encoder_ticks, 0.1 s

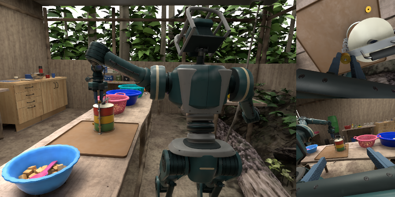R joints 29 34 6 108 -59 87 -47, 411 -179 347, 2 100 -7, 100 -1 8, 110. L joints 45 128 -57 111 -67 76 38, 215 564 227, 0 0 -100, 77 -64 0, 26. Torso joints 351. Base. Camera -819 274 459, 98 -2 -20, -2 -100 2
2379,2435,2114,3277,1373,3038,1511,110,2555,3504,1395,3305,1287,2914,2476,26,351,0,0,2048

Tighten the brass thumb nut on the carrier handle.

2378,2435,2114,3277,1373,3038,1511,110,2602,3491,1382,3307,1267,2940,2157,0,351,0,0,2048
